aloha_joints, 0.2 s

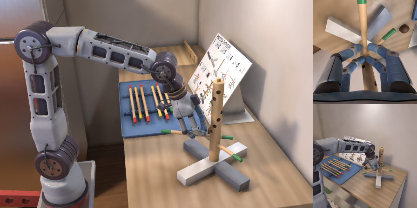R joints 14 -2 110 3 48 -78, 796 -106 137, 41 -6 -91, 42 90 13, 11, tips 18 -13 146, 18 14 146, -18 8 146, -18 -8 146. Torso joints 119. Camera 568 -958 722, 10 87 -48, 99 -13 -4
[0.236, -0.037, 1.922, 0.055, 0.834, -1.369, 0.09, 0.018, -0.013, 0.146, 0.018, 0.014, 0.146, -0.018, 0.008, 0.146, -0.018, -0.008, 0.146, 0.119]

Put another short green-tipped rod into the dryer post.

[0.219, -0.102, 1.997, 0.046, 0.823, -1.348, 0.16, 0.018, -0.018, 0.146, 0.018, 0.019, 0.146, -0.018, 0.016, 0.146, -0.018, -0.016, 0.146, 0.119]
